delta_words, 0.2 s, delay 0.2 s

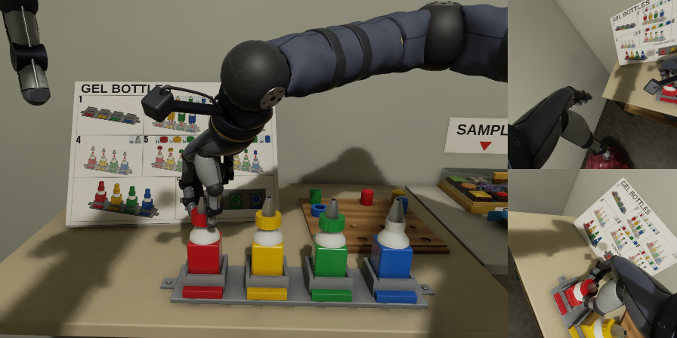R -66 230 507, -1 100 0, -52 0 86, 28, tips 14 25 124, 24 68 125, 6 68 125, -10 42 56, -22 42 51. L -179 28 284, 0 100 0, 75 0 -66, 96, tips 15 12 123, 21 -106 124, 4 -106 125, -13 -107 122, -28 -104 102. Base. Camera 351, 1 31 95, 100 -2 0

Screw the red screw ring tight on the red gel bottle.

R down 1 cw 44 close 15t502517496i499493498m500492498r500500500l500500500 L right 0 B500500500
